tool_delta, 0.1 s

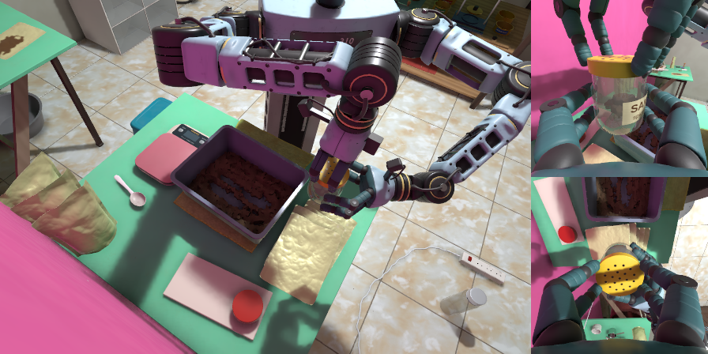R 151 476 332, 0 100 0, 56 0 83, 50, tips 19 -33 130, 19 34 131, -19 33 131, -19 -33 131. L 152 537 333, -100 -1 -2, -2 0 100, 56, tips 18 36 131, 19 -37 131, -19 -38 131, -19 37 131. Base. Camera 828, 4 84 55, 100 -5 0

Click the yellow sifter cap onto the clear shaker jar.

R500500497500500500485t500511498i500482497m500483497r500517497 L498500500500500500485t500470491i500546481m500547482r500454481 B500500500
